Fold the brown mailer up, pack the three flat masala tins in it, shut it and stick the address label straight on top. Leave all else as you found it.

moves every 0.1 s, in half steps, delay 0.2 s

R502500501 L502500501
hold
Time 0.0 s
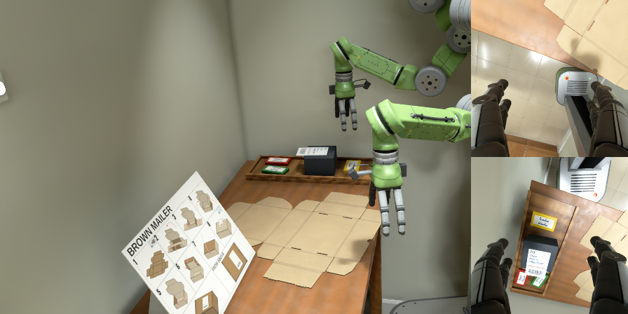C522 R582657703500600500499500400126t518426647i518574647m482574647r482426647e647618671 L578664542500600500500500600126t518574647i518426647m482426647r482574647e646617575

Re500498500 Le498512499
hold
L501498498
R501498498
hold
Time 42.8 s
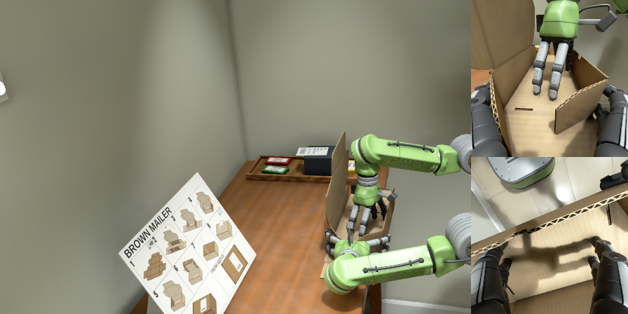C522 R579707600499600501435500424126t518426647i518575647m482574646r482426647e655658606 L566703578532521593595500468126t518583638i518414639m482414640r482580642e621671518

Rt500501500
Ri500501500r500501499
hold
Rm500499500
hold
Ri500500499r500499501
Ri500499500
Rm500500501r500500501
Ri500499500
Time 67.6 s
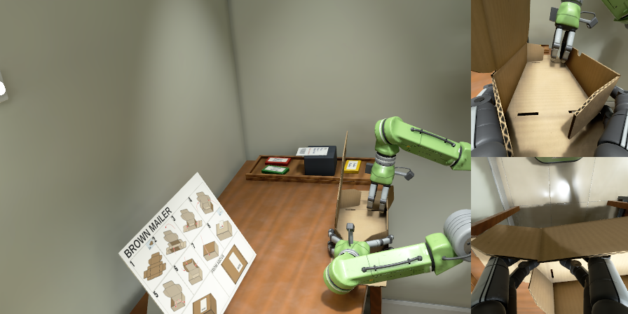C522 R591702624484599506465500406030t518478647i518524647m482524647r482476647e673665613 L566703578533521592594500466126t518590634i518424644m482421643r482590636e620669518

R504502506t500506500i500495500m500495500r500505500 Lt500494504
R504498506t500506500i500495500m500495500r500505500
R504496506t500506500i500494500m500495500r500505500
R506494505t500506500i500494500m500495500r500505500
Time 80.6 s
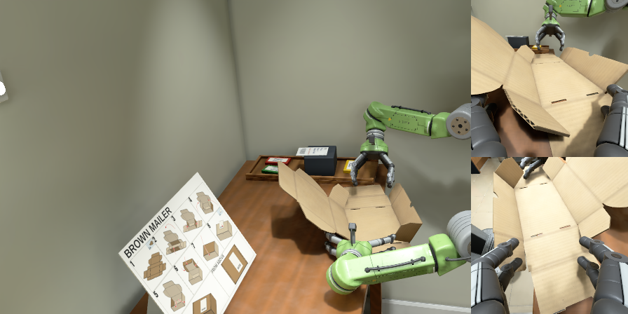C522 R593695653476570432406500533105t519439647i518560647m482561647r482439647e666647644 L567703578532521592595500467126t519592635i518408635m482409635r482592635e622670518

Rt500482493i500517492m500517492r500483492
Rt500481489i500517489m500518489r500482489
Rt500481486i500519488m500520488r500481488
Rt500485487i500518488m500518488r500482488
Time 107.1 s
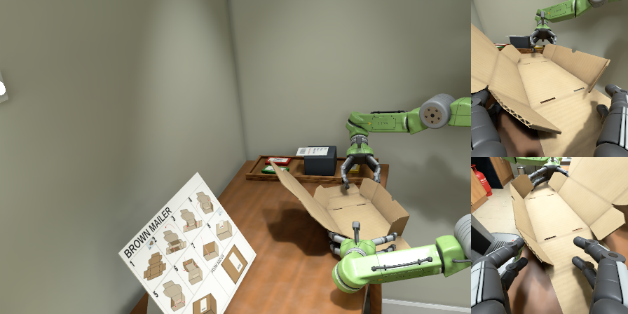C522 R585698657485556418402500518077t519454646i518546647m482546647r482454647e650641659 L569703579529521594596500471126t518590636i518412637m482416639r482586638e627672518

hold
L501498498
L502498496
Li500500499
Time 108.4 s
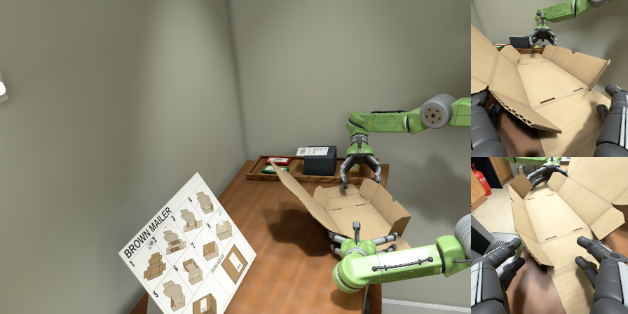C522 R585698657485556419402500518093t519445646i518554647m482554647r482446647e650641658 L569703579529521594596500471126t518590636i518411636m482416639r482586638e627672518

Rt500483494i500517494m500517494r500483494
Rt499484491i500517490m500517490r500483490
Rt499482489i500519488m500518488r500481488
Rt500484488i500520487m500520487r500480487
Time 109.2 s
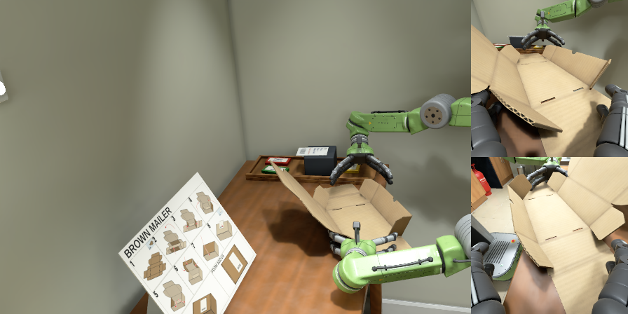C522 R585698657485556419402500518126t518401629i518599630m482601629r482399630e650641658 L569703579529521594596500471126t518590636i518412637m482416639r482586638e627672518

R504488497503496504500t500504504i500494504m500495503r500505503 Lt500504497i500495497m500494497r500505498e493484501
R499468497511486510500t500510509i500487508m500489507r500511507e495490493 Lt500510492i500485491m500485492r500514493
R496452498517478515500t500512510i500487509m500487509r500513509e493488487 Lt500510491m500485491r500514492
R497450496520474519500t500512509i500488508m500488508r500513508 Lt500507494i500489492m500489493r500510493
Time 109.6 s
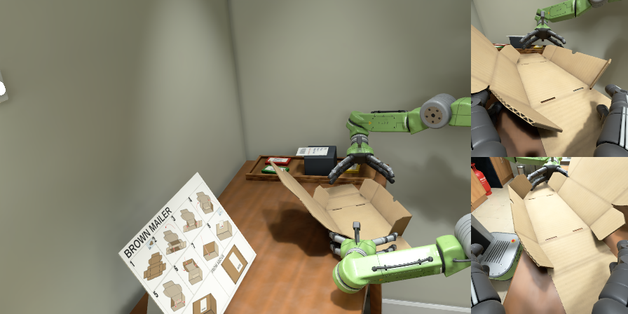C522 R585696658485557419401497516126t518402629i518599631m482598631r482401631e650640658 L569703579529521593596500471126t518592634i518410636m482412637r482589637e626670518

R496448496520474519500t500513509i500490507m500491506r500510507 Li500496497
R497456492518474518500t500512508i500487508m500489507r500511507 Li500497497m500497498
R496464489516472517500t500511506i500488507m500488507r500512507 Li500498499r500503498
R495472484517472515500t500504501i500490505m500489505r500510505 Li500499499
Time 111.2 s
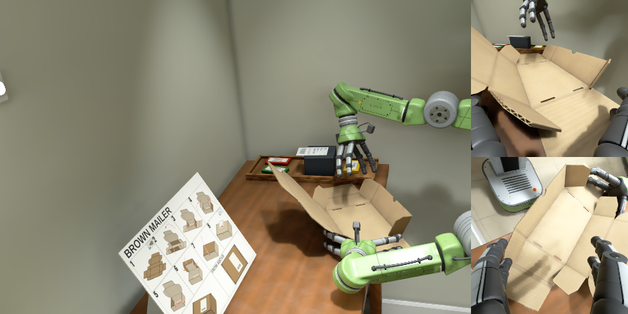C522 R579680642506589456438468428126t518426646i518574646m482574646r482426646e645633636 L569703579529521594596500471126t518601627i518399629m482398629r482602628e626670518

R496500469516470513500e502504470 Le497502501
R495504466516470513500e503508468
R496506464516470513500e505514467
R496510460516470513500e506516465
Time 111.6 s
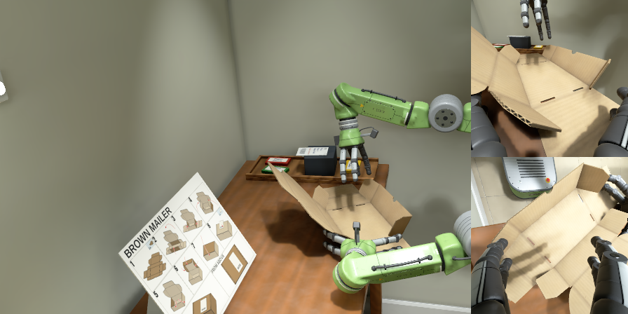C522 R577680635506595468460473412126t518426647i518574646m482574646r482426646e646634629 L569703579529521594596500471126t518601627i518399629m482398629r482602628e626670518

R497516456517472511500e507520463
R497524452520472510500
R498536445522472509500
R498552436523474507500
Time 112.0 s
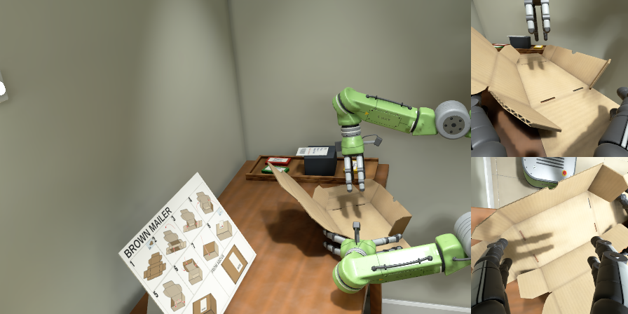C522 R576683628503598480480481404126t518426647i518574646m482574646r482426646e648637623 L569703579529521594596500471126t518601627i518399629m482398629r482602628e627671518

R500568442521478504500
R501586462514486503500
R502586483505494503500
R504556497501498503500
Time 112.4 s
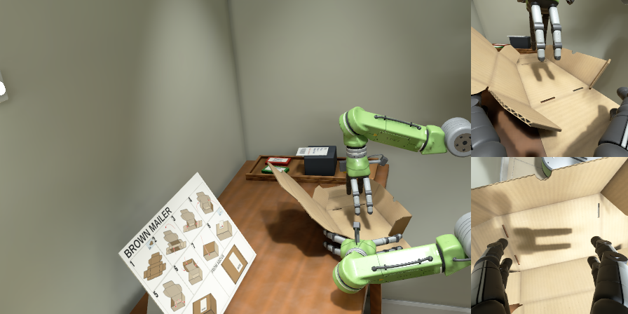C522 R575697615501600499502499400126t518426647i518574646m482574646r482426646e651652612 L569703579529521594596500471126t518601627i518399629m482398629r482602628e627671518

R504528502
R504518502
R504518500 L498496486
R504518500t500501500i500499501m500500501 L484492447
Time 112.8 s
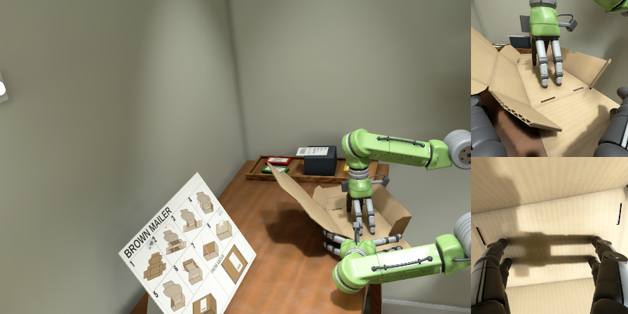C522 R575707614500600500503500400126t518426646i518575646m482574646r482426646e652656611 L569703579529521594596500471126t518601627i518399629m482398629r482602628e627671518

L471486419499500497500
L467482419498500490500
Rt500502501i500498501r500500501 L467480436496498482500
L472478466494496472500
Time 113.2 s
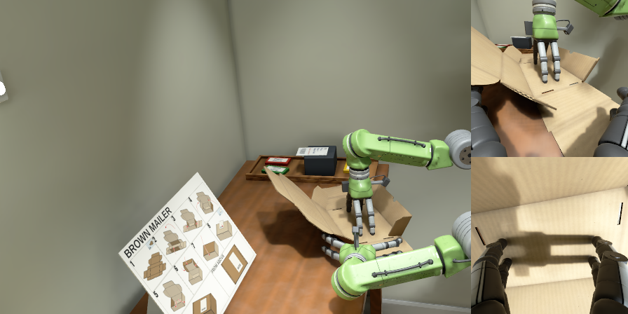C522 R575707614499600500504500400126t519425646i518575646m482574647r482426646e652656612 L565701566529520594596498471126t518601627i518399629m482398629r482602628e620666512

L477478488494496468500
Ri500498501 L479480503492498467500
L479480507492498467500
Rr500501500 L480480508492496467500
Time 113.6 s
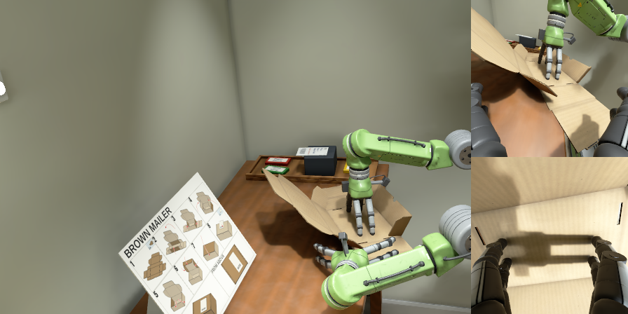C522 R575707613499600500504500400126t519425646i518575646m482574647r482426647e652656612 L560696559530518594594477474126t518601627i518399629m482398629r482602628e611658509

Rt500503501 L481480506492496467500
Ri500497501e500504500 L481480506495496466500e470474501
Rt499503502 L481480506495496466500
L480482508492496467500
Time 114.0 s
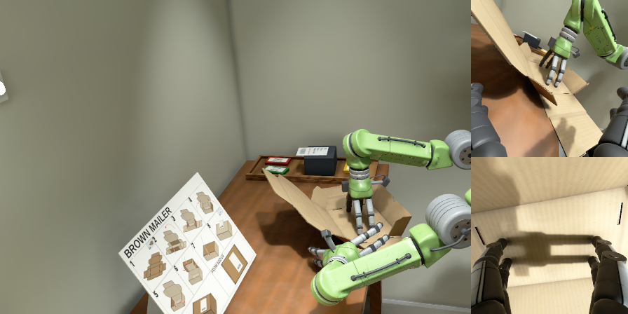C522 R575707614499600500504500400126t519425646i518575646m482574647r482426647e652656612 L555692561533515593585452478126t518601627i518399629m482398629r482602628e604651509

L483482507494496472500
L491492504
Ri500497501 Le504510500
hold
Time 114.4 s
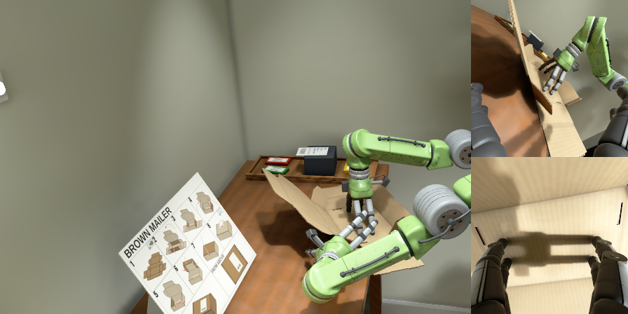C522 R575707613499600500503500400126t518425647i518575646m482574647r482426647e652656611 L551688562533511594573434482126t518601627i518399629m482398629r482602628e598645509

Rt499504501i500496502 L502498501
Rr500501500 L502498501500500500500
hold
R504518497499504497500t500504501
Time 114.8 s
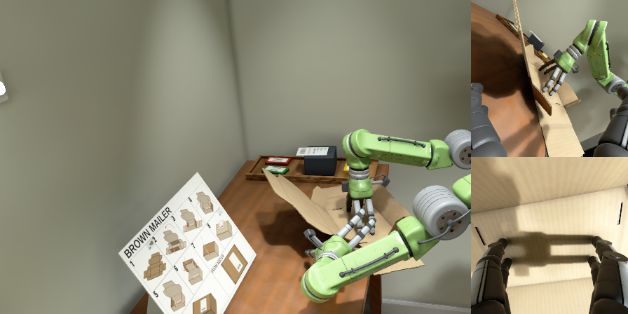C522 R575707613499600500503500400126t518425647i518575646m482574647r482426647e652656612 L551688562533511594573434482126t518601627i518399629m482398629r482602628e599647510

R505518489499510497500
R507518481501516498500
R506518479501520498500r500502501
R509518478501522498500
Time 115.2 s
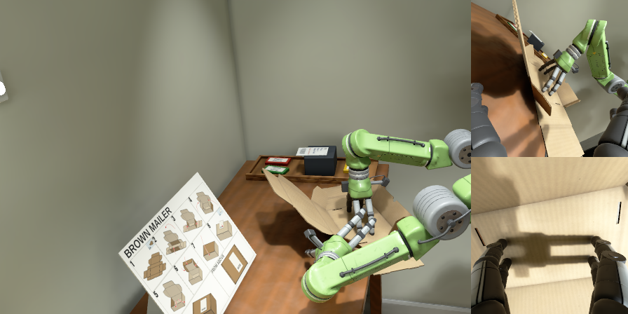C522 R575707612499600500500500400126t518425646i518574647m482574647r482425646e652655611 L551688562533511594573434482126t518601627i518399629m482398629r482602628e599647510

R508518479501522498500t501505502
R508518479501522498500m500500499
R507518481501522498500t501506502
R508518484501522498500
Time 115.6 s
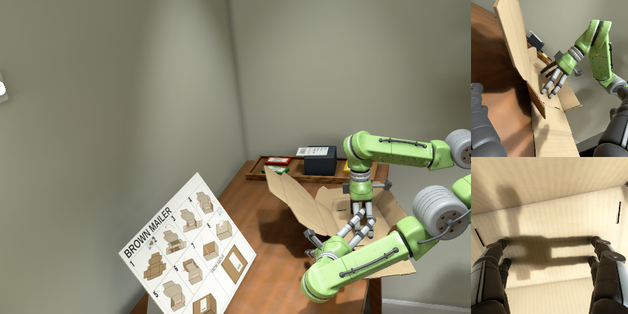C522 R575707608499600500487500401126t518425646i518574647m482574647r482425646e652655609 L551688562533511594573434482126t518601627i518399629m482398629r482602628e599647510

R508518484501522498500i500497501r500503501
R508518484501522498500r500503502
R507518486500524500500m500499501
R508518488500524500500t501506503
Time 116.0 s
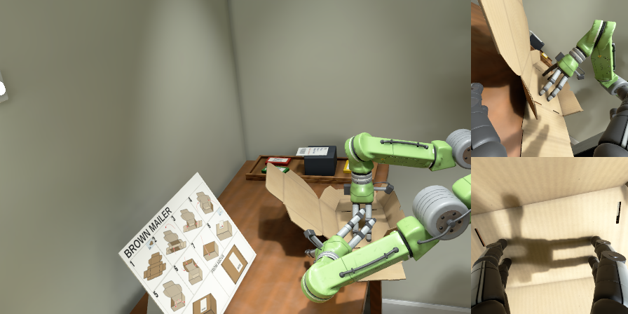C522 R576707605499600500474500403126t518425646i518574647m482574646r482425646e652654608 L551688562533511594573434482126t518601627i518399629m482398629r482602628e599647510

R508518488501522498500t502507503
R509520491499522497500r500503501
R508520493499524497500
R507520495498522499500i500496501m500499501
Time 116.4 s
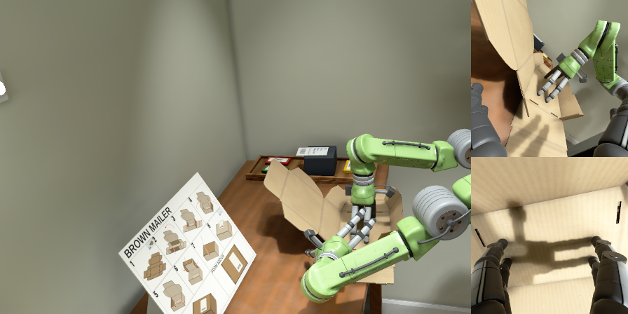C522 R576707602499600501461500408126t518426647i518574646m482574646r482426647e653654607 L551688562533511594573434482126t518601627i518399629m482398629r482602628e599647510

hold
hold
hold
Rm500498501 L515500532498498499500
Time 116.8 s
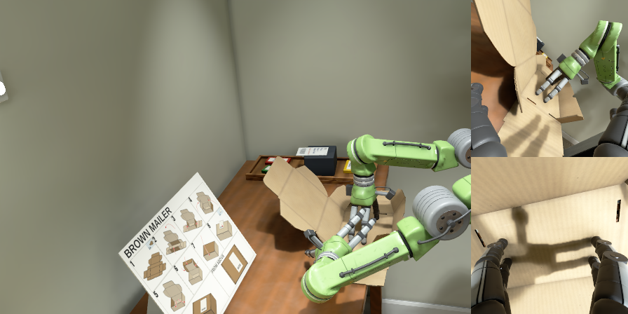C522 R576707601499600501454500411126t518425647i518574646m482575646r482426647e653653607 L551688562533511594573434482126t518601627i518399629m482398629r482602628e599647510

L529500564500496500500e558558531
L539498578501496498500
Ri500497502 L546490586504500496500
Rt502507502 L548490578507504499500
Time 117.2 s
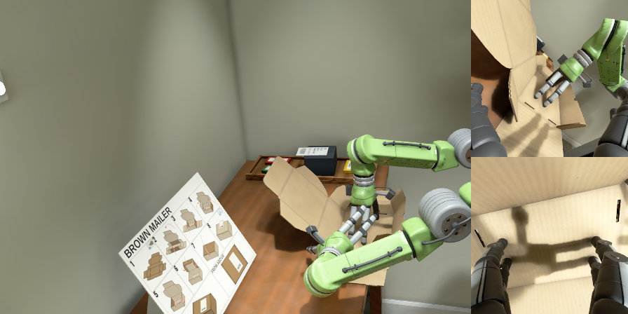C522 R576707601499600501454500411126t518425647i518574646m482575647r482426647e653653607 L555688571531511594573433484126t518601627i518399629m482398629r482602628e610656515

Rr500503500 L538500537507510513500
Rm500498500 L530508499505516525500
Rt501508502 L528512485505520530500
Rm500498500r500503501 L527514482505522530500
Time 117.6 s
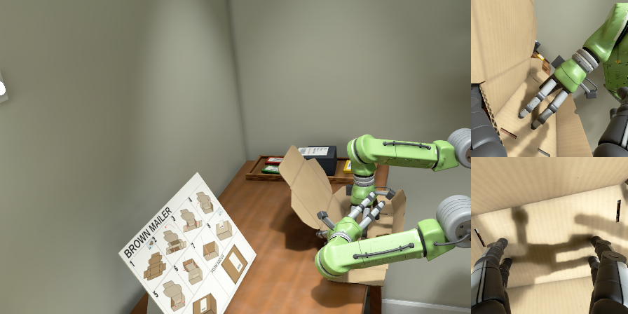C522 R576707602499600500453500412126t519426646i518574647m482574647r482426647e653653607 L563687582534510594574436480126t518601627i518398629m482396627r482602628e616660519

L523516480505520530500i500499499m500503502
Rr500503502 L521518481504520531500
Rt500508503 L519518480504520531500i500498499m500503503
L514522480504518531500i500499499m500503502
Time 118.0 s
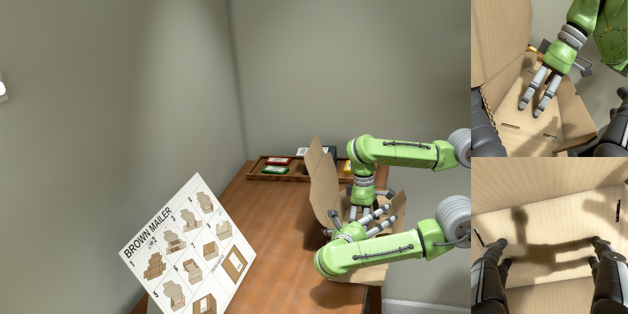C522 R576707602499600500453500412126t519425646i518574647m482574646r482426646e653653607 L568691577544517588584458466126t518601627i518398629m482396627r482602628e615660519

Rt500509503m500498501 L511528483505512534500
L506534487504506536500m500504503
Rt500509504r500504502 L504536491504502536500
Rm500497502 L503536495502500537500
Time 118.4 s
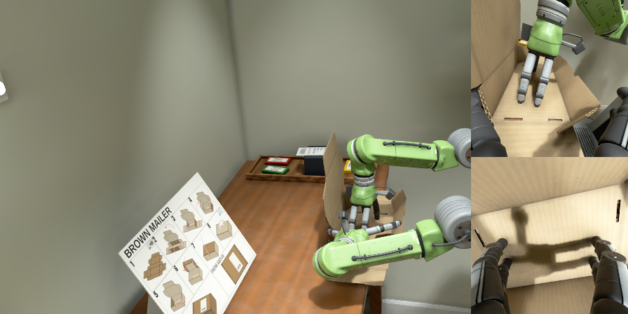C522 R576707602499600500453500412126t519426646i518574647m482574646r482426646e653653607 L571696574548525584588481456126t518601627i518398629m482398629r482602628e616662518

L499536497500498536500m500499500
Rr500503501 L499532502500494531500m500498499
L500522504502490519500
L501510507501486507500
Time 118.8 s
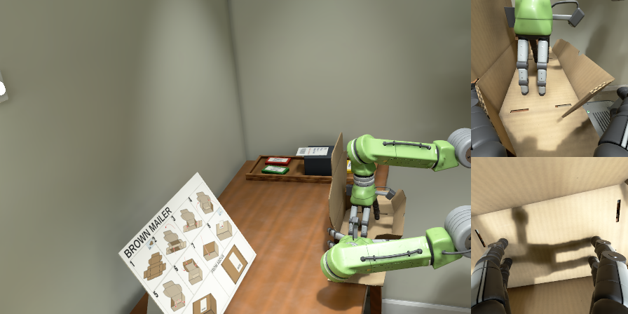C522 R576707602499600501453500412126t518426647i518574647m482574647r482426647e653653607 L571703573540534585590503456126t518601627i518398629m482399630r482602628e621667518

L503506508502486501500
Rt501509502 L504504509503486499500i500499499
Rm500497501 L505502512504486497500
L502498514505490494500
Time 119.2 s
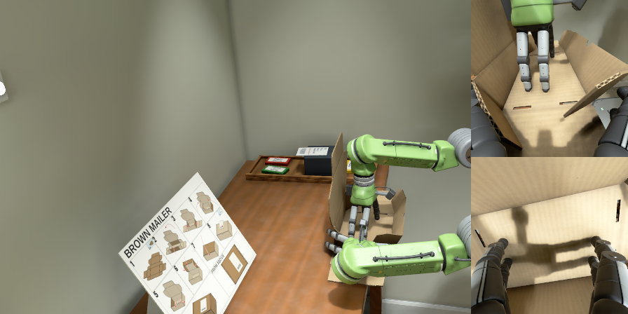C522 R576707602499600500453500412126t518426647i518574647m482574647r482426647e653653607 L570706575528536589593512465126t518601627i518398629m482398629r482602628e630674517

L495494511508498488500
L490492506511502483500
L493490505513504479500i500499499
L497492505513502484500
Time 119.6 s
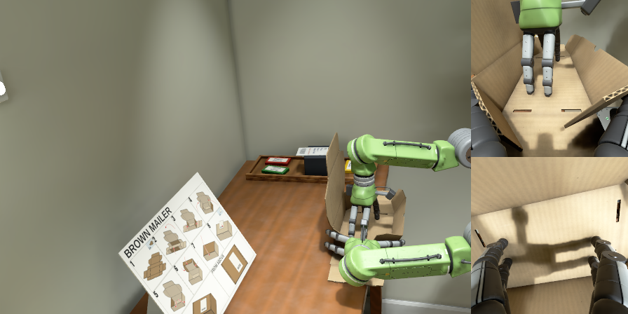C522 R576707602499600500453500412126t519426646i518574647m482574647r482426647e653653607 L570705577525531592595509471126t518601627i518398629m482398629r482602628e631674518

Ri500496501 L499496502506500492500
Rt500509503 L502498501502500496500t500499500
Li500498499
hold
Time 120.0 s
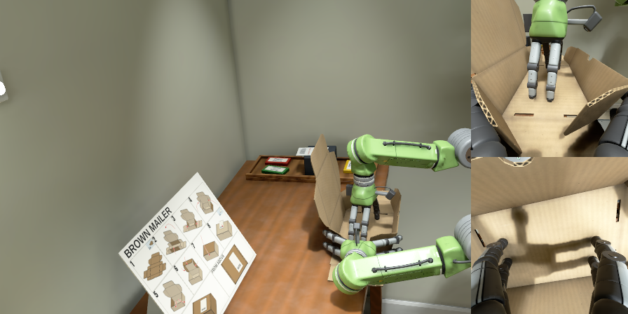C522 R576707602499600500453500412126t519426646i518574647m482574647r482426647e653653607 L569703578529521593595501470126t518601627i518398629m482398629r482602628e626672518

Li500501500m500505502r500495503
Rt500509504m500496501 Li500503502m500511506r500489507
Lm500512507r500487508
Lm500513508r500487508
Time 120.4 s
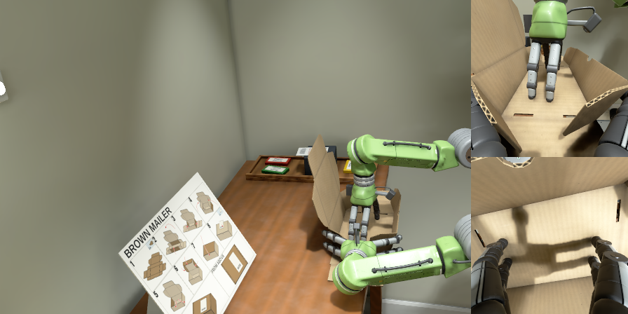C522 R576707602499600500453500412126t518426646i518574646m482574647r482426647e653653607 L569703578529521593595500470126t518600627i518396627m482401631r482599630e626672518

Rm500497501 L502500501t500498502i500501501m500505503r500496503
Rr500503501 Lt500494505i500507506m500505503r500497502
Li500508506
Rt501509503i500497502 L502500501i500508506m500506503r500496502
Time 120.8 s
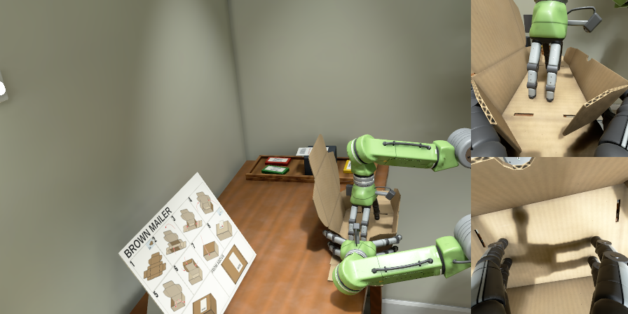C522 R576707601499600501453500412126t518426647i518574646m482574646r482426647e653653607 L569703578529521593595500470126t518600628i518398628m482409636r482591636e626672517

Lr500496502
L504500500m500506503r500495502
Rt501508502i500497501 Li500505504m500508504r500495503
R507520499 Lt500497502i500506505m500510505r500494503
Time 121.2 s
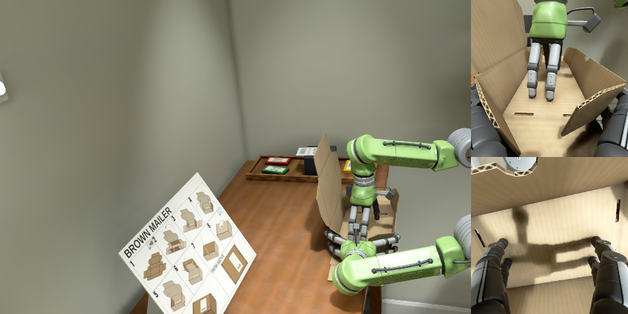C522 R576707601499600500453500412126t518426647i518574647m482574646r482426647e653653607 L569703577529520593595500470126t518596631i518402631m482411636r482589637e626672517

Li500507505m500512506r500493504
Lt500497502i500508505m500513506r500492504
Rt500508503 Lt500497502i500508505m500514507r500490505
Lt500497502m500516507r500489505
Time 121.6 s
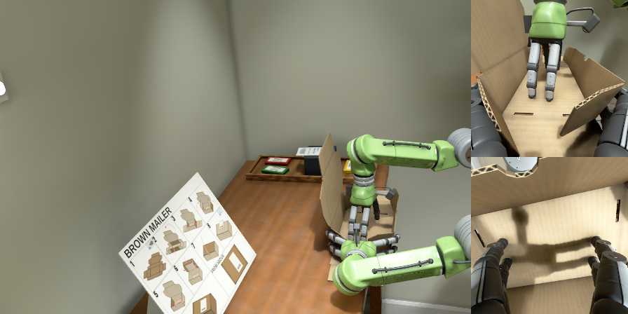C522 R576707601499600500453500412126t519426646i518574647m482574646r482426646e653653607 L569703577529520594595500470126t518594632i518404633m482412637r482587638e626672517

Lt500496502m500517508r500487506
Lt500494503i500510506m500515507
Lm500515507
Ri500498501
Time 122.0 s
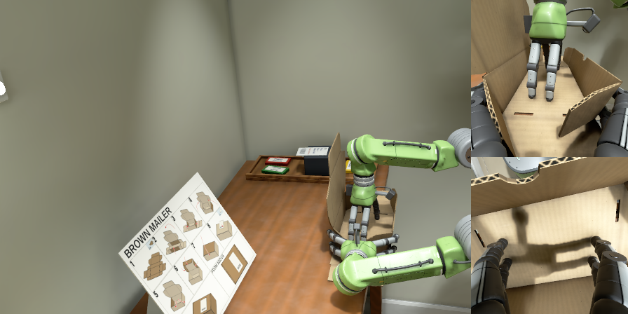C522 R576707601499600500453500412126t518426646i518574647m482574646r482426646e653653607 L569703577529520594596500470126t518590634i518409636m482414638r482585639e626672517

Li500506504
hold
hold
R511474505498502499500 Lt500499501
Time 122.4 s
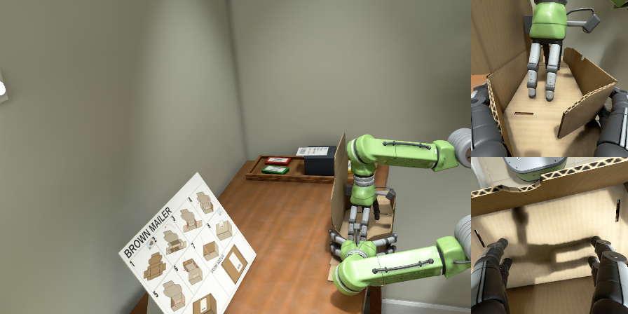C522 R576707601499600500453500412126t518426646i518574647m482574646r482426646e653653607 L569703577529521594596500471126t518587636i518412639m482414638r482584639e626672517

R517430515496500500500m500498502
R521406538487502504500t500499500i500499500m500501500r500500501
R529412557479508505500t500494498i500501499r500498499 Lm500513505
R527440554480512504500i500502499
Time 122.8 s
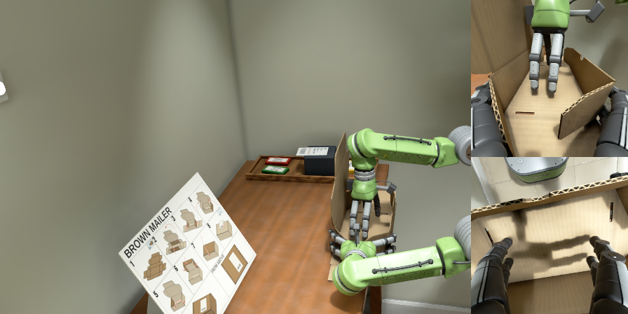C522 R578698603499600498453497412123t518433649i518572647m482572648r482428647e656649609 L569703577529520594596500471126t518586637i518413640m482416639r482585639e627672517

R515474528489508499500t500496498m500501499 Li500505502
Li500505502
hold
R501498498500500500500 L501498498
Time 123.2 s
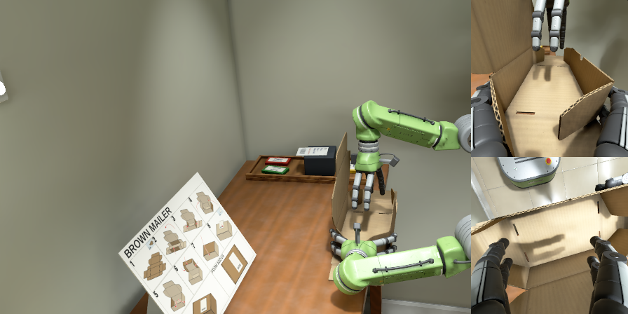C522 R582688612496599487448487416126t518427647i518573647m482573647r482427647e659645614 L570703577529521593596500470126t518586637i518415640m482417640r482585639e627672517

Li500503502
hold
R504500502 L502500501
hold
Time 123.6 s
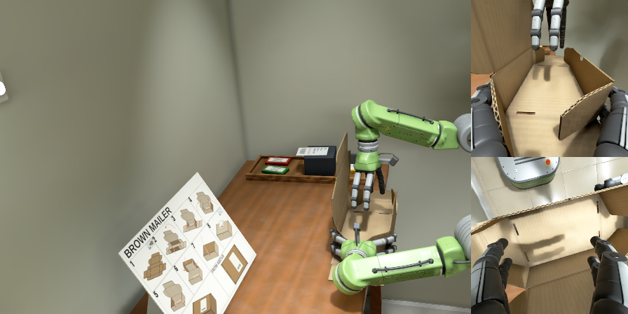C522 R582688611497599487448487416126t518426646i518574647m482574646r482426646e658645614 L569703577529521593595500470126t518586637i518415641m482418640r482586639e626672517

hold
R505494507497502501500
R510488516493506501500
R512486524489508499500
R514486525489508499500
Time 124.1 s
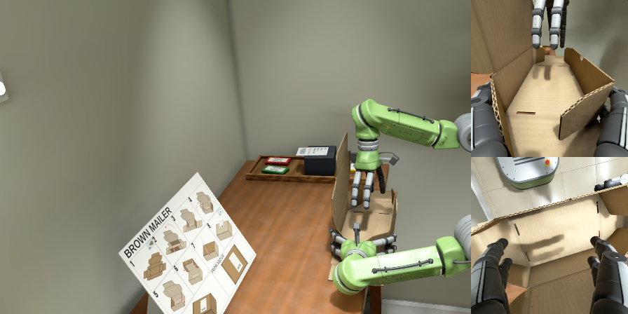C522 R582686613496599485446485417126t518426646i518574647m482574646r482426646e660644615 L569703577529521593595500470126t518586637i518415641m482418640r482586639e626672517

R516484530485514499500
R520484537479522496500
R521486539476526495500
R521490538477528493500
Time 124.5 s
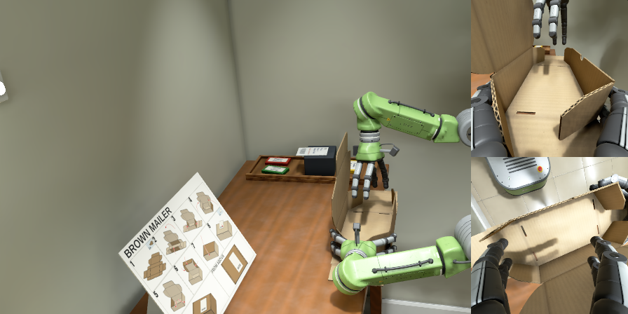C522 R586683619495596474437476426126t518426646i518574647m482574646r482426646e662642619 L569703577529521593595500470126t518586637i518415641m482418640r482586638e626672517

R521492535478528491500e507498526
R520492532479528492500e507504526
R518494531479528492500e508504524
R519496530478528491500e509502522
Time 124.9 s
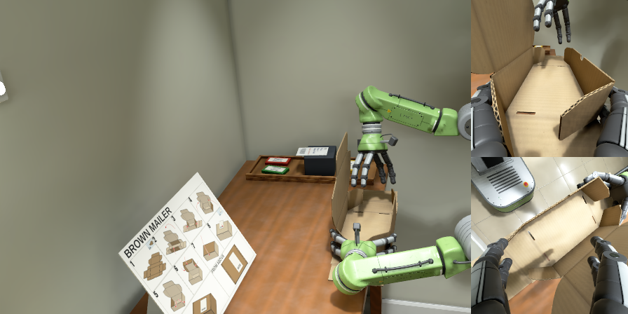C522 R590681627493591459422469446126t518426646i518574647m482574646r482426646e665640625 L569703577529521593595500470126t518586637i518415641m482418640r482586638e626673517

R521498530478528491500e511504523
R520498532479528492500e512504521
R518500531480528490500e510502521
R516502530479528489500e507504521
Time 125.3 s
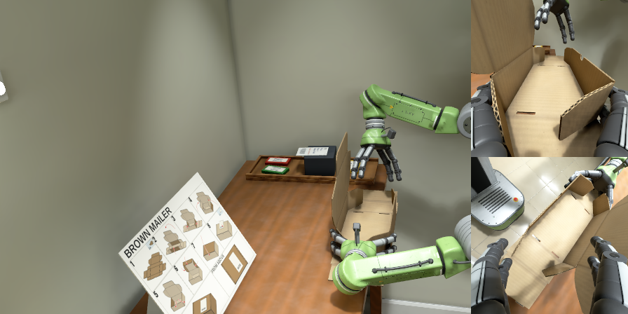C522 R593680632489584448411468467126t518426646i518574647m482574646r482426646e667641629 L569703577529521593595500470126t518586637i518415641m482418640r482586638e626672517

R513508531479528487500e506510523
R513514531479528487500e504510522
R509522531480528486500e502508523
R504528531481528484500e496506525
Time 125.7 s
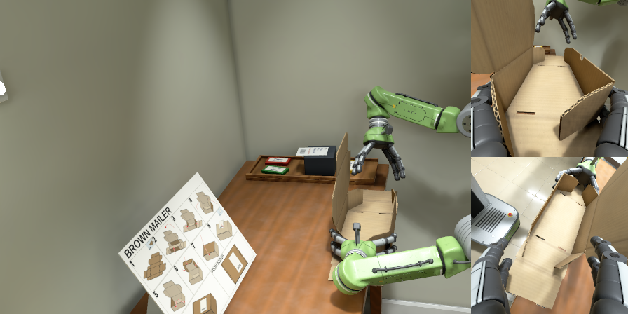C522 R596682639483577438404473492126t518426646i518574647m482574646r482426646e669642633 L569703577529521593596500470126t518586637i518415641m482418640r482586638e626672517

R502536532482526482500e491510527
R499544533482524482500e487518530 Le497500501
R497548532483524480500e485526530 Le497496501
R495548531483524480500e485524530 Le497494501
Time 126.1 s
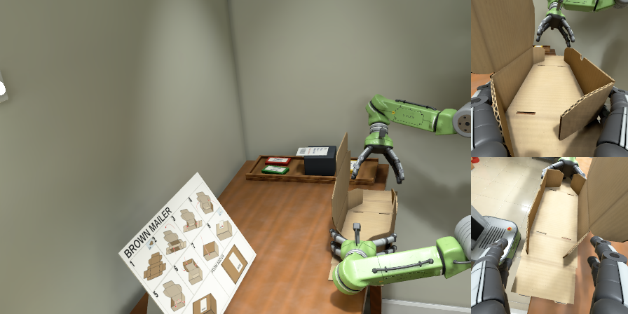C522 R596690647479568430402488517126t518426646i518574647m482574646r482426646e668645641 L569703577529521593595500470126t518586637i518415641m482418640r482586638e626673517

R497534523488518487500
R500514509
hold
hold
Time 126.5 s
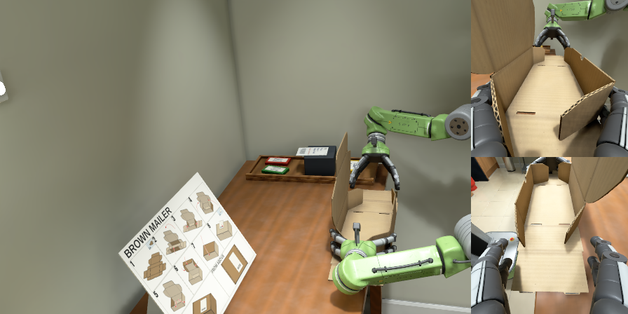C522 R595697652477564426405500530126t518426646i518574647m482574646r482426646e666648645 L569703577529521593595500470126t518586637i518415641m482418640r482586638e626672517

R500506478495502502500t500502500i500499500m500498500r500502500 Le496484500
R496514458489504504500t500508500i500493500m500493500r500507500
R496518451487504503500t500513500i500488500m500488500r500512500
R498516454489504504500t500511500i500489500m500488500r500512500
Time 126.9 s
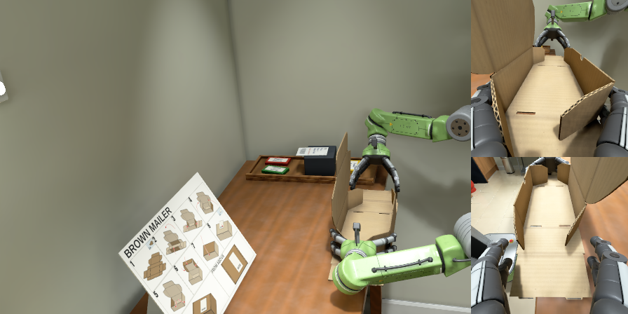C522 R594699647475561425405500531126t518429647i518571647m482571647r482429647e667650643 L569703577529521593595500470126t518586637i518415641m482418640r482586638e626670517

R499508470494502504500t500508500i500489500m500489500r500511500
R499502488496500503500t500506500i500489500m500488500r500511500
Rt500505500i500501500m500495500r500505500
R500500500t500492500m500495500r500505500
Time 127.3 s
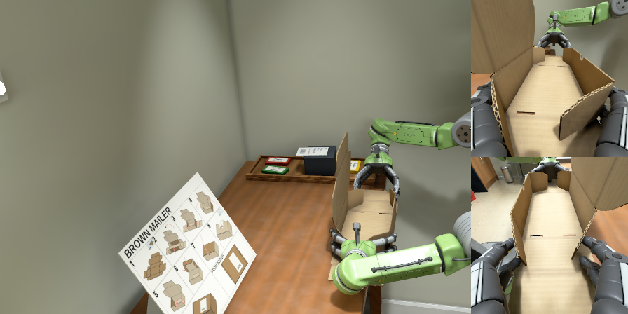C522 R594701641473556422406500533102t518441647i518559647m482558647r482442647e669652640 L569703577529521593595500470126t518586637i518415641m482418640r482586638e626670517

Rt500499501i500491501m500493501r500507501
Rt500504501i500484500m500489500r500511500
R501498498t500510501i500483500m500488500r500512500
Rt500507500
